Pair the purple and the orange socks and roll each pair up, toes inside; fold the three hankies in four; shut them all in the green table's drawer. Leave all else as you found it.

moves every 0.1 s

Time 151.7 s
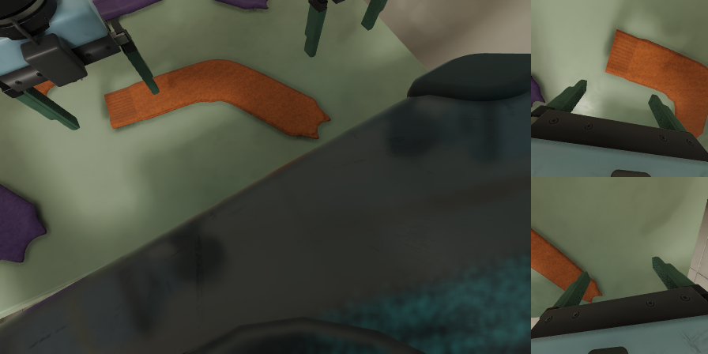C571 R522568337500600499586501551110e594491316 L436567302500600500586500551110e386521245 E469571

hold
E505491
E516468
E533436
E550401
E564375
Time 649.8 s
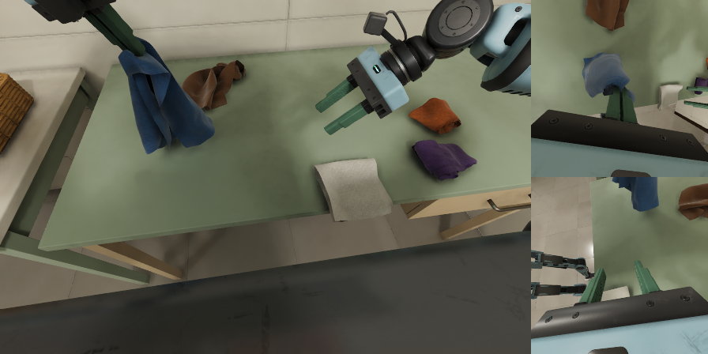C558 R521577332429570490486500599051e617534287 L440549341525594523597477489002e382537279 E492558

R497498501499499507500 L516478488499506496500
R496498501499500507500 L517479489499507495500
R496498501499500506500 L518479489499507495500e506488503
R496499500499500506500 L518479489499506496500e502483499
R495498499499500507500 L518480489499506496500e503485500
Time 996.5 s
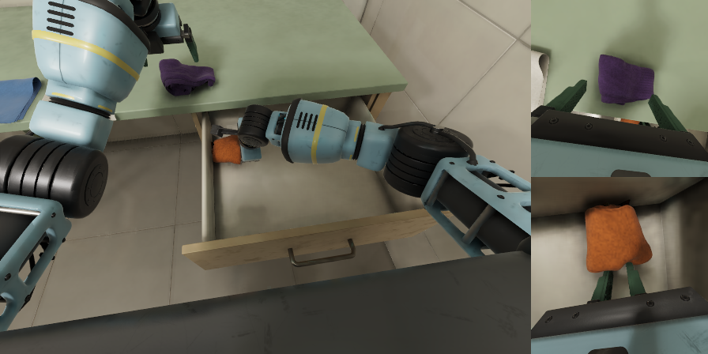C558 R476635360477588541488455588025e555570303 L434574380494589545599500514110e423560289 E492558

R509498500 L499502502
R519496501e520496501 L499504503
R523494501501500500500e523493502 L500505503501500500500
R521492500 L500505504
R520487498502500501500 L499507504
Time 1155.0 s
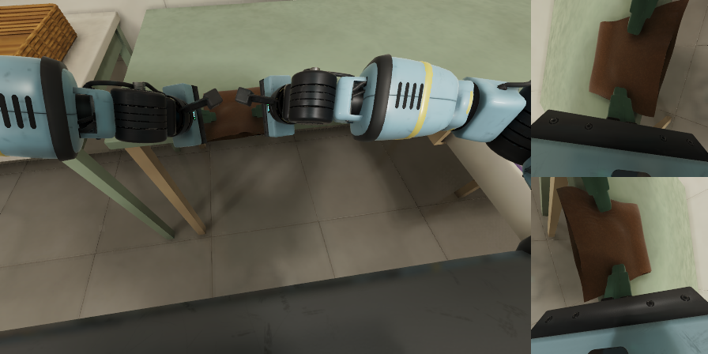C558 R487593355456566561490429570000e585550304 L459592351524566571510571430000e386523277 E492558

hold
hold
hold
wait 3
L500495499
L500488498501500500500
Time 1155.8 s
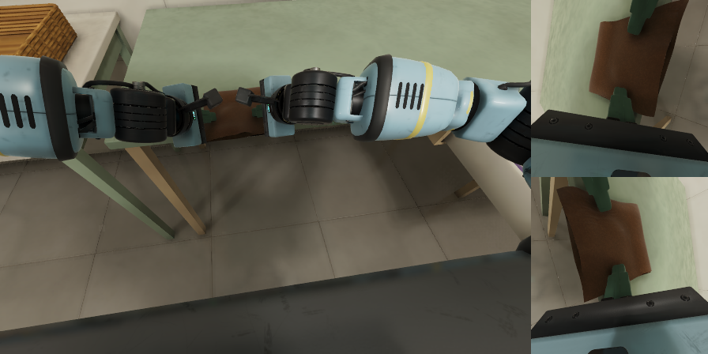C558 R487593355456566561490429570000e585550304 L459591351524566571510571430000e386522277 E492558

L500486497502500500500
L500489494503500501510
L500492490506499502500
L501494487509499502517e494505497
L501496481511499502500e493509497
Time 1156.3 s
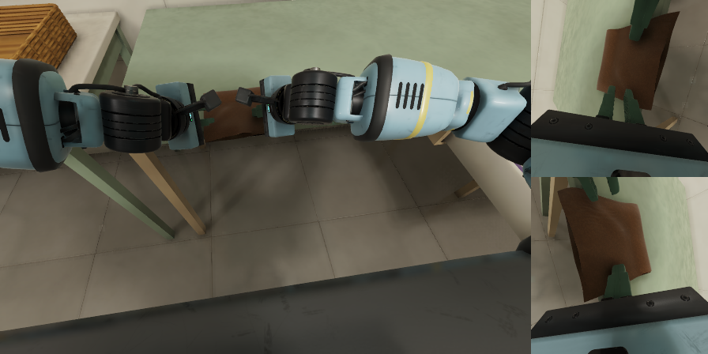C558 R487593355456566561490429570000e585550304 L460585347522560577509577437020e383521275 E492558

L501497477512500502510
L502497477512500502500
L502498479512499502511
L503502481513499502500
L502507484515499503511e505522506
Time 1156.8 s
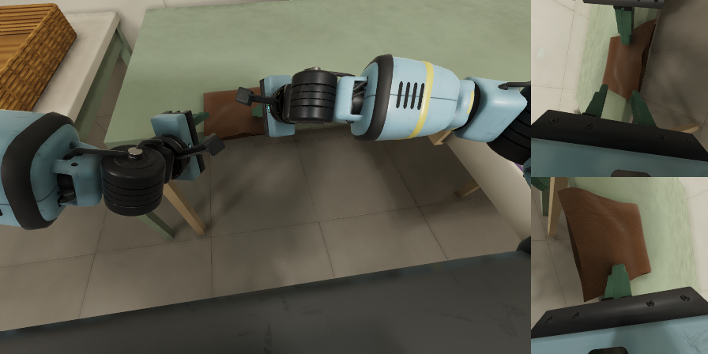C558 R487593355456566561490429570000e585550304 L460584335519542589506590456041e381530274 E492558

L502511488516499503500
L502513492515499502500
L501513496511499501500
L501513499506499501504
L501512501504499501500
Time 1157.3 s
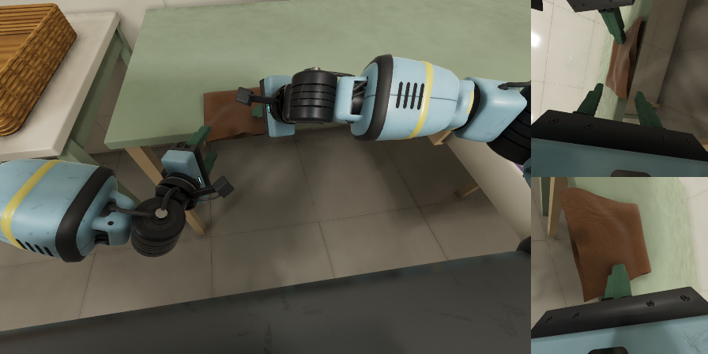C558 R487593355456566561490429570000e585550304 L461590331517522596504597477056e384543277 E492558

L501511502503499501500
L501510503503499501500e507508504
L501509505e507505504
L501506504501500500500
hold
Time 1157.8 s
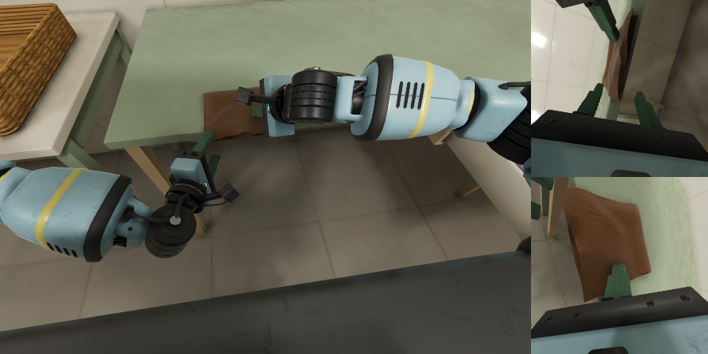C558 R487593355456566561490429570000e585550304 L462595332515518597503598482056e387547279 E492558

hold
hold
L499500501
L499500504
L499500506
L499499506
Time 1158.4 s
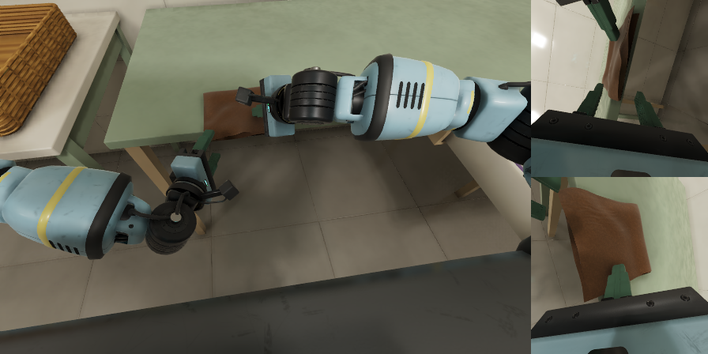C558 R487593355456566561490429570000e585550304 L462595334515518597503598482056e387546279 E492558

L498499506
L498499506
L499500506501500500500
L500500506
L499500505
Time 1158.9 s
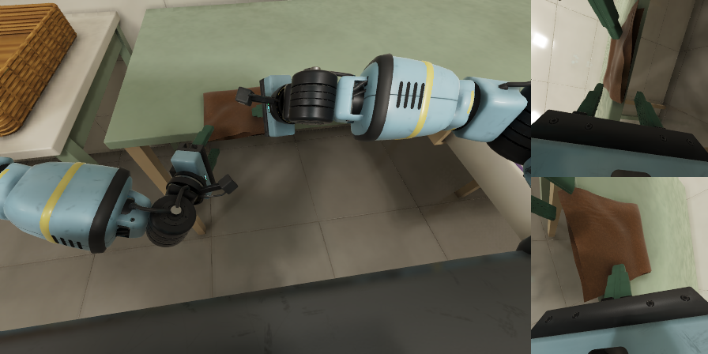C558 R487593355456566561490429570000e585550304 L461595337515517597503598483056e387546278 E492558

L499499505
L499500506
L499500506
L499500506500500500497
L498499506e501496501
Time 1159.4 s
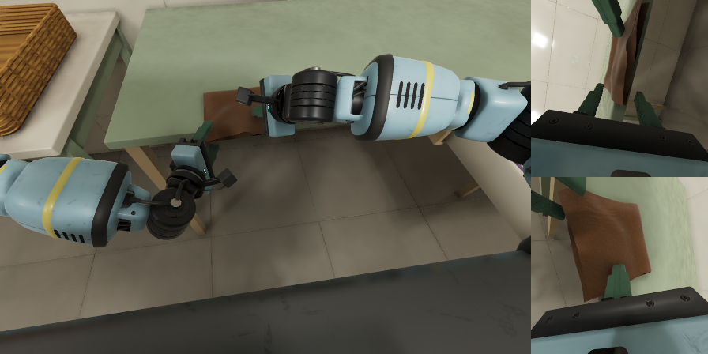C558 R487593355456566561490429570000e585550304 L460595340515517597503598483055e387546278 E492558

L499500506e502495502
L499500505
L499499505
L499499504
hold
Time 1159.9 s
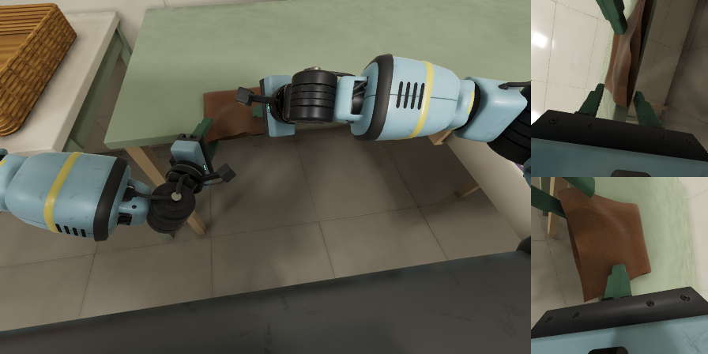C558 R487593355456566561490429570000e585550304 L460594343515516597503598483053e387544279 E492558

L500500501
hold
L500500500500499500497
L500499500
L501498500500500500496
L501496500
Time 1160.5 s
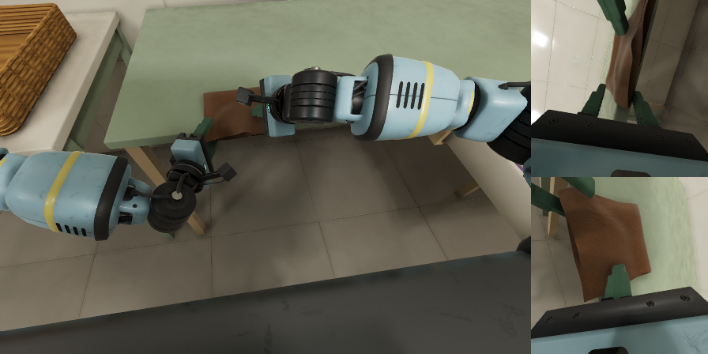C558 R487593355456566561490429570000e585550304 L460594343515516598503599483048e387544279 E492558

L501496499500500500496
L500497499
L500497498500500500496
L501497497
L501498496500500500488
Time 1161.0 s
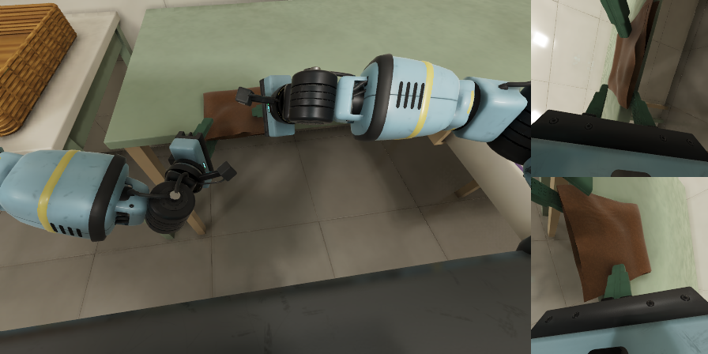C558 R487593355456566561490429570000e585550304 L460592342515516598503599483040e387543279 E492558

L501498496
L500498496
L500498497
hold
hold
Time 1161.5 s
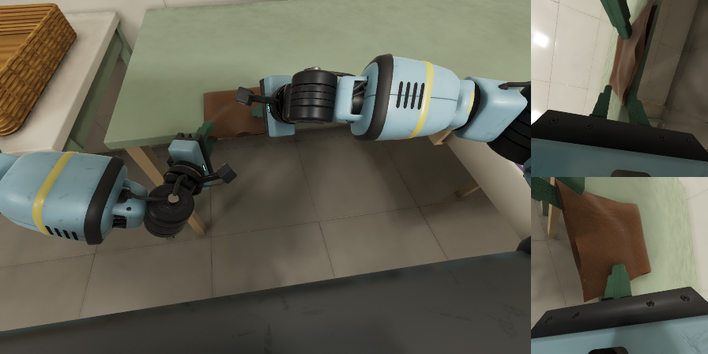C558 R487593355456566561490429570000e585550304 L460591340515516598503599483028e386543279 E492558

L500501502500500500495
L500501503500500500490
L500502503
L499502502499501501494
L499503501
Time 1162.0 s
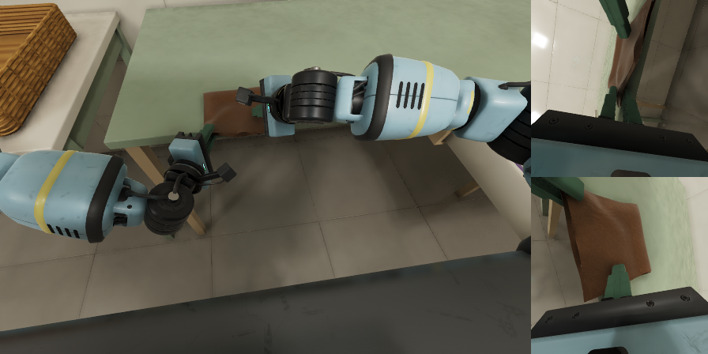C558 R487593355456566561490429570000e585550304 L460592341515517597502598482012e386543278 E492558

L500503500500500500496
L500503500
L500503500500500500495
hold
L500502500
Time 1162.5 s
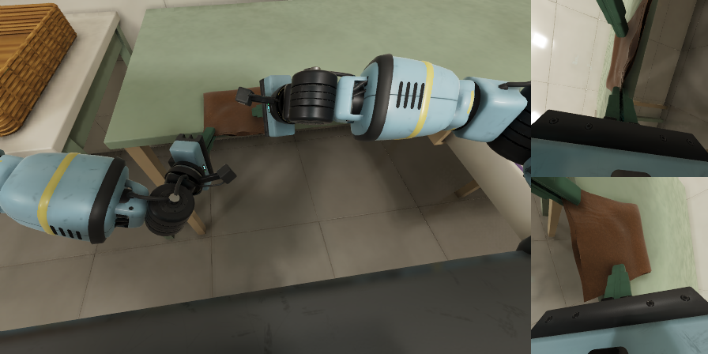C558 R487593355456566561490429570000e585550304 L460593341515517597502598483003e386544278 E492558

hold
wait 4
R502496499500500499500
R502489497501500499500
R502486496502500499500
R502488494503500500510e505493499
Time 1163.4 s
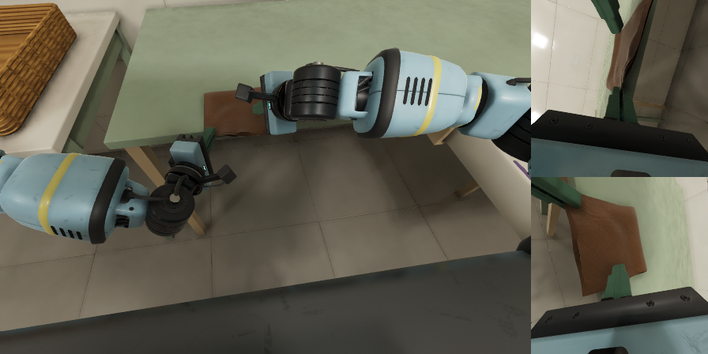C558 R487590354456566561489429569000e586548304 L460593341515517597502598483003e386544278 E492558

R503492491507501501500e506498498
R504495486510501501517e508506496
R504497481511500501500e508511495
R505495478512500501510e507510495
R505496477512501502500
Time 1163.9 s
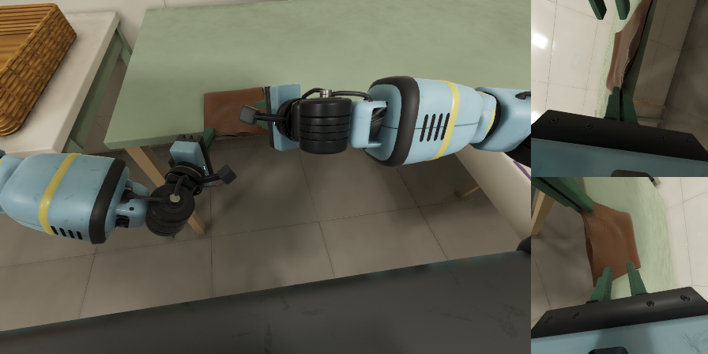C558 R489586347456555571491419557027e590551302 L460593341515517597502598483003e386544278 E492558

R504497479512501502511
R503502483513501502500
R502507486515501502511
R502511489516501502500
R501513491516501502500
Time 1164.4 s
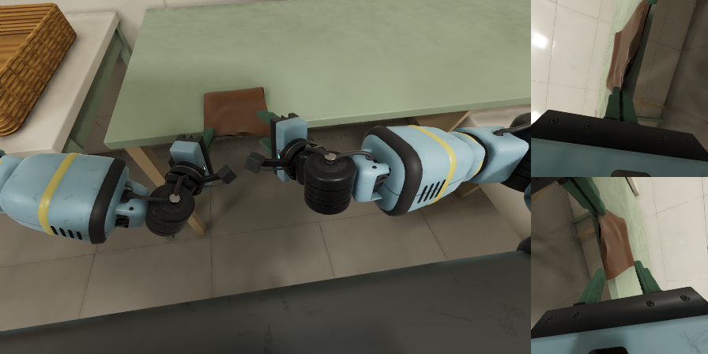C558 R491587337456535583494407536052e591562299 L460593341515517597502598483003e386544278 E492558

R500513496511501502500
R499512500506501501500
R498511501504501500500e495507499
R498511502503501500504e495506500
R497511504503501501500e495507499
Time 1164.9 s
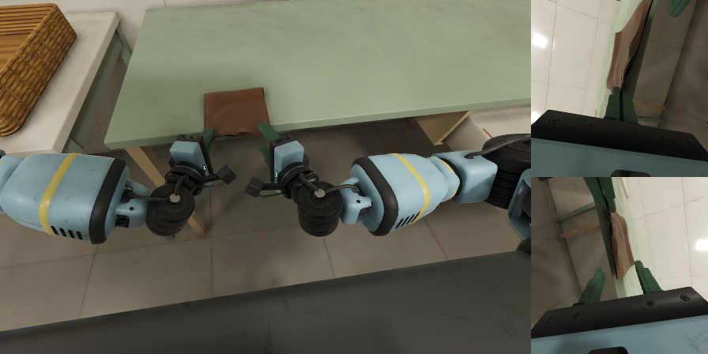C558 R491594335457520588496402520056e589569297 L460593341515517597502598483003e387544278 E492558

R498510506503501501500
R498505504502500500500
hold
hold
hold
hold
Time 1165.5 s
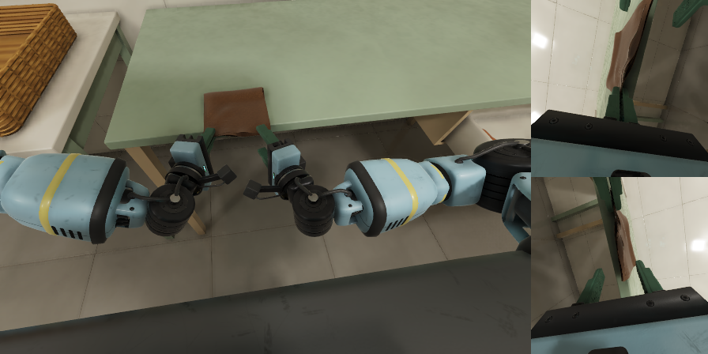C558 R490597337457517589496402518056e588571296 L460593341515517597502598483003e387544278 E492558

R500500501500500500497
R500500503500500500497
R499499505
R499499506
R499498506
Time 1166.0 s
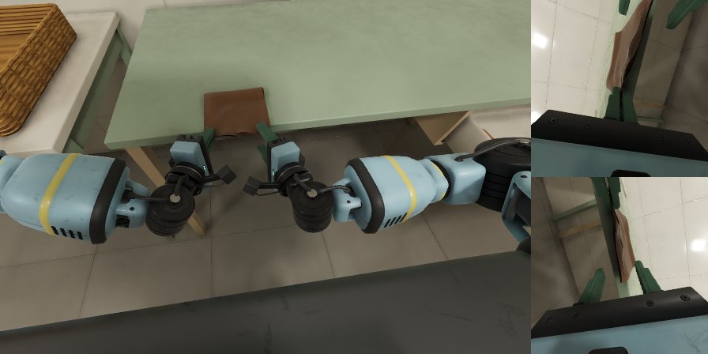C558 R490597339457517589496402518053e588570297 L460593341515517597502598483003e387544278 E492558

R499498506
R499498506
R499499506500500501500
R499499506500500501497
R499499505
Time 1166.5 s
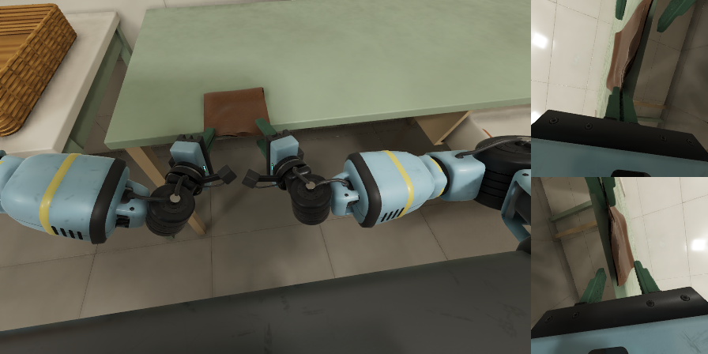C558 R489596342457517589497402518050e587570297 L460593341515517597502598483003e387544278 E492558

R499498505
R499499505
R499499506
R499499506
R500499506
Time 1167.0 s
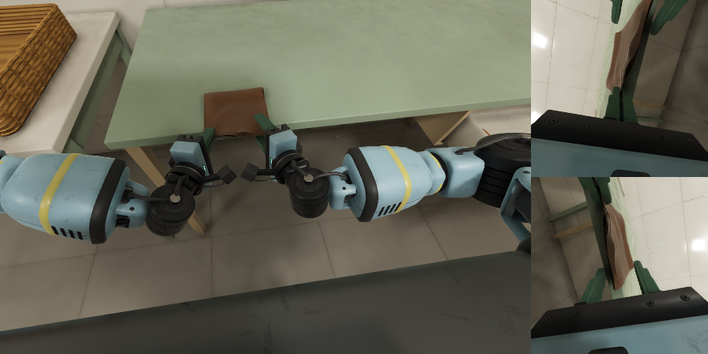C558 R489596345457517589497402518050e587569298 L460593341515517597502598483003e387544278 E492558

R500499505
R499499505
R499499505
R500500500 L500500500
hold
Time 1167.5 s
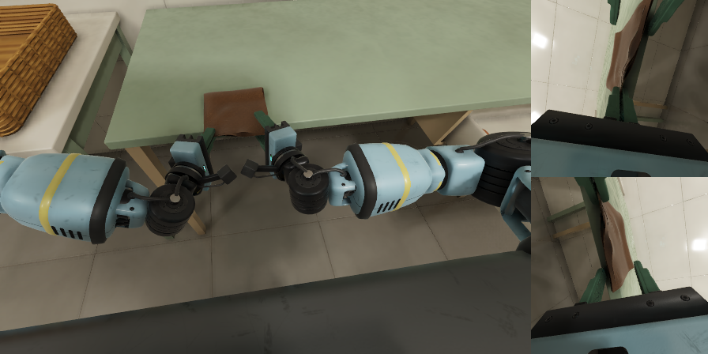C558 R488595346457517589497402518050e587569298 L460593341515517597502598483003e387544278 E492558

hold
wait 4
R500499500500500500497
R500497499500500500494
R500496499501500500500
R500497499501500500490
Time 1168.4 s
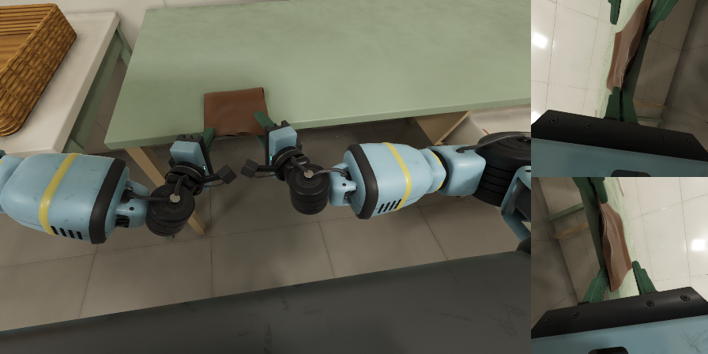C558 R488594346457517589497402517044e587568298 L460593341515517597502598483003e387544278 E492558

R500499498
R500499498500500500490
hold
R501500499500500500492
hold
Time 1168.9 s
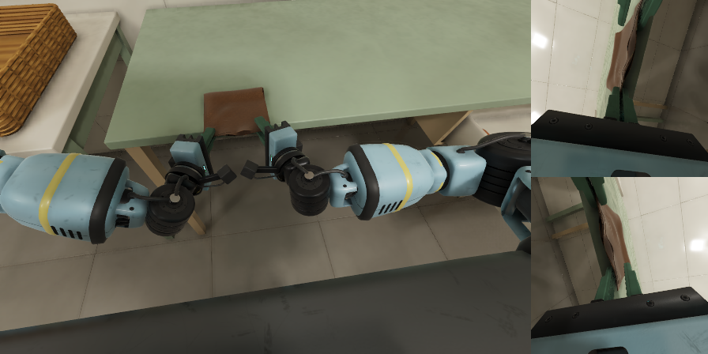C558 R489594345457516589497401517016e587569298 L460593341515517597502598483003e387544278 E492558

R500501499500500500493
R500502499
R500503499500500500491
R500503500
hold
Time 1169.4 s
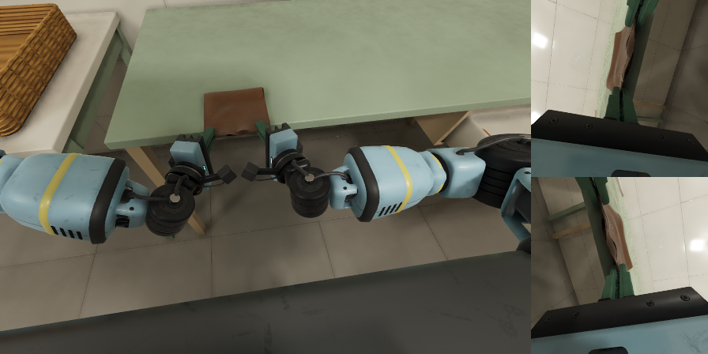C558 R489595345457516589497401517003e587569297 L460593341515517597502598483003e387544278 E492558

R500501500
hold
hold
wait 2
R500494500497500500500 L500495500498500500500
R500489500495500499500 L500489500496500499500
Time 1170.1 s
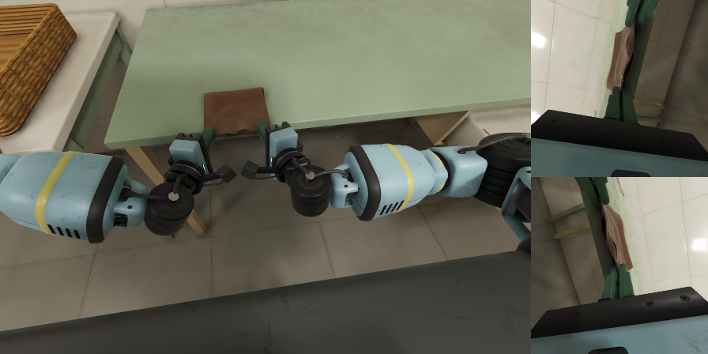C558 R489593345457518588497402519003e587569297 L460592341515519597502598481003e386544278 E492558

R500486500495500499500 L500485501496500499500
R499485501495500499500 L500484501496500499500
R500484502493500499500e500483506 L500484502494500499500
R500483502491500498500e501478507 L499483503492500498500
R500481503491500498500e500477507 L499481503490500499500
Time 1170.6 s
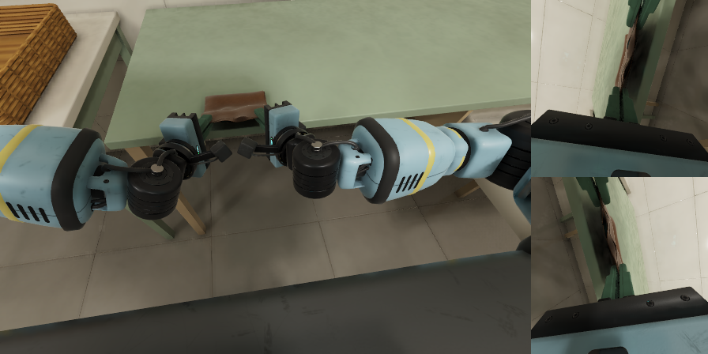C558 R489585346458530586495405531003e588561300 L460584342516529594505595470003e384535277 E492558

R499481503491500498500e500477507 L499480503490500499500
R499481504490500499500 L500480504490500499500
R499480504490500499500e500488503 L500480504491500498500e499473495
R500481504490500498500e499479504 L499481504491500499500
R500482503491500498500e499474505 L499481504491500499500
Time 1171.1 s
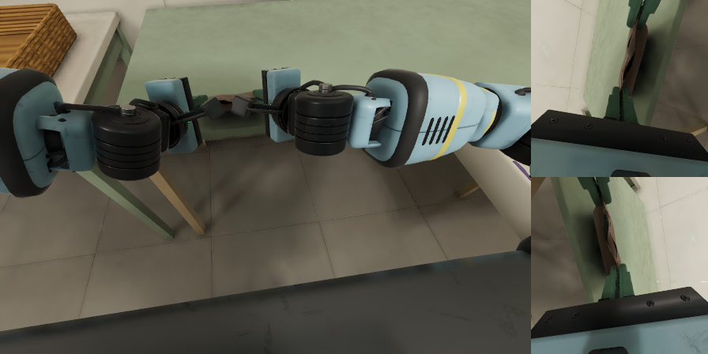C558 R488575348459544580493411546003e588550303 L460574344517543589506589455003e382521274 E492558

R499482503492500499500e498476504 L499482503491500499500
R499483503491500499500 L499483503492500499500
R499482503492499499500 L499482504492500499500
R500484503492499498500 L499483503492500499500
R500483503492500498500 L500483503492500499500
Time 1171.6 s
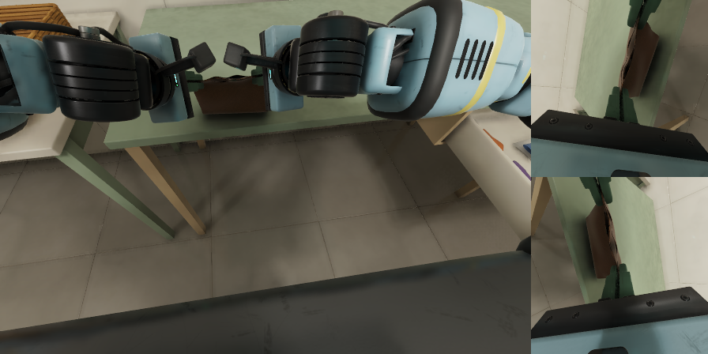C558 R488566350459557572491419558003e587539304 L459564345518556581508581442003e383510271 E492558

R500484502492500499500 L500484503492500499500
R499486502493500499500 L500485503493499499500e501492497
R500487502493500499500 L501486502493500499500e499499499
R500489503494500499500 L499489502494500499500
R500489503495500499500 L499490502495500499500
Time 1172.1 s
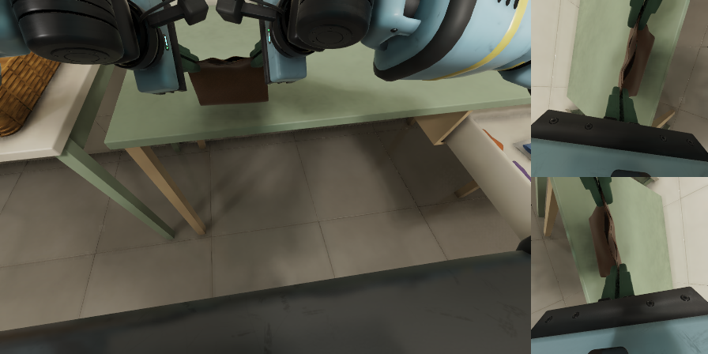C558 R488558351460566564490428568003e585533305 L459557347519566573510573432003e383506269 E492558

R500491502496500499500 L499491502496500499500
R499490501496500499500 L500491502496500499500
R499492501496500499500 L500491502496500500500
R500493502496501500500 L500492502497500500500e501500501
R500496501498500500500 L500496501498500500500e500502501
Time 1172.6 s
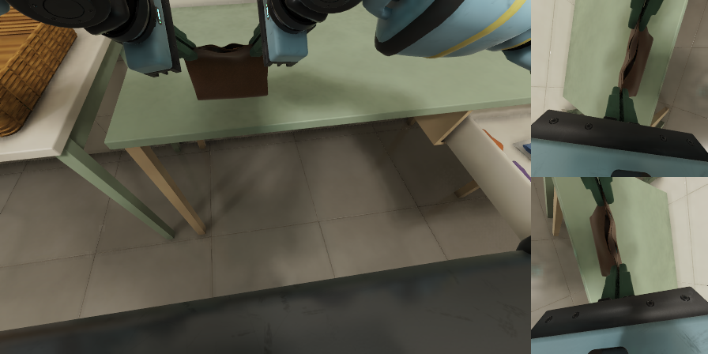C558 R488554352462571559489433574003e582529306 L459552348519570568511568427003e384504269 E492558

Le499503501
hold
hold
hold
hold
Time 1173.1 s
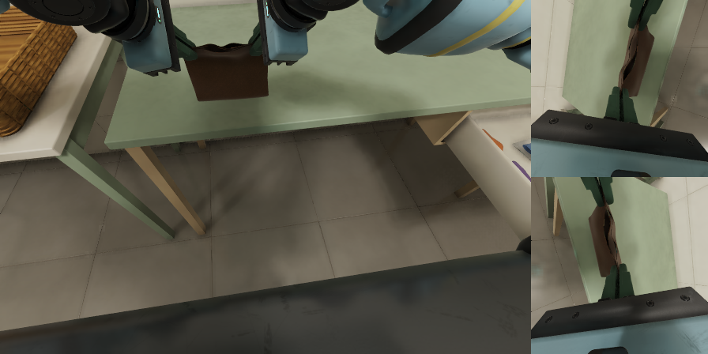C558 R487553352461571559489433574003e582529306 L459552348519571568511567427003e384505269 E492558

hold
hold
hold
hold
B499498500
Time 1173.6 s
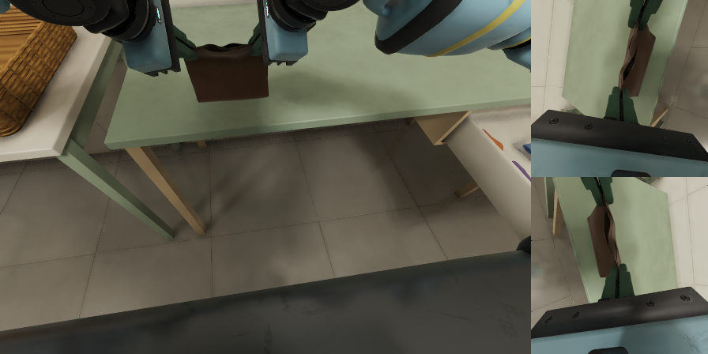C558 R487553352461571559489433574003e582529306 L459552348519571568511567427003e384505269 E492558

B498494500
B497491500
R502500500 B497487500
B496484500
B494481500
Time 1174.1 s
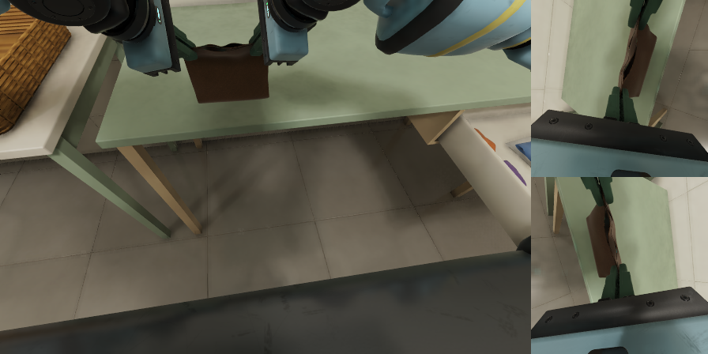C558 R488553352461571559489433574003e582529306 L459552348519571568511567427003e383505269 E492558

B493478499
B493475499
B492472500
B491469500
B490467500
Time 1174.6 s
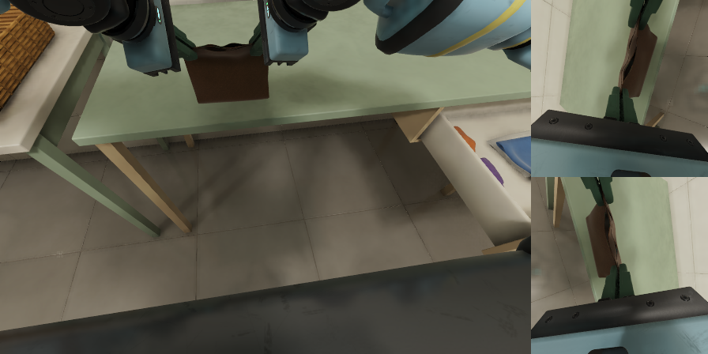C558 R488553352461571559489433574003e581529306 L459552348519571568511567427003e382505269 E492558

B490466500
B490465500
B489463499
B489462499
B488461500
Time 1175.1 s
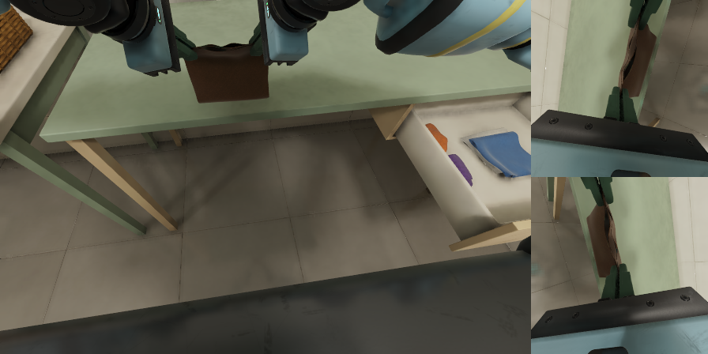C558 R488553352461571559489433574003e580529306 L459552348519571568511567427003e382505270 E492558

B488461500
B488460500
B489461499
B489461499
B489462500
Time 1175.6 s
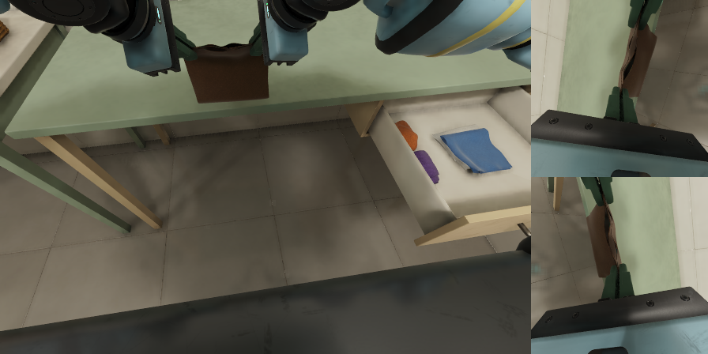C558 R487553352461571559489433574003e580529306 L459552348519571568511567427003e382505269 E492558

B489463500
B490465500
B490467500
B491468500
B491471499
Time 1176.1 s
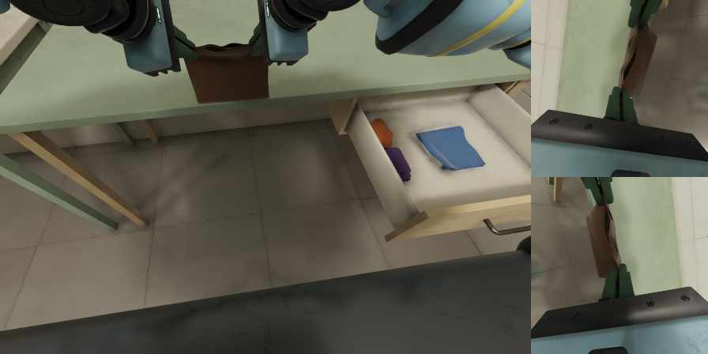C558 R488553352461571559489433574003e581529306 L459552348519571568511567427003e382505269 E492558

B492474499
B493476500
B494478500
B495482500
B496485500
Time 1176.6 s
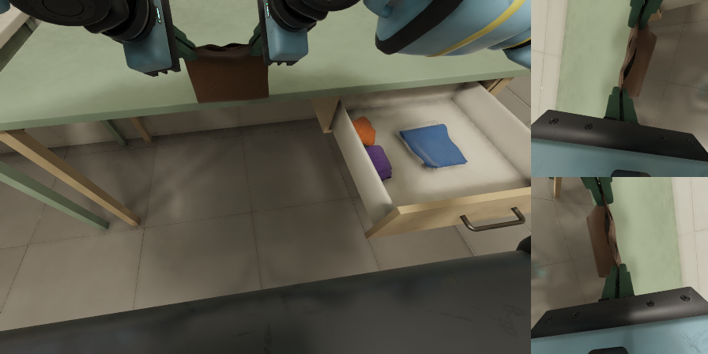C558 R487553352461571559489433574003e582529306 L459552348519571568511567427003e384505269 E492558

B497488500
B497492500
B498496500
hold
B500498500
